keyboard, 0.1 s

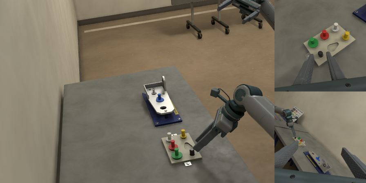R 394 480 1732, -67 7 -74, -70 -38 60, 128. L 128 758 1100, -61 77 21, 32 0 95, 36. Base. Camera 817, -5 43 90, 99 12 0

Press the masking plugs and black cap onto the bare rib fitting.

L> a6 f7 w2 x4
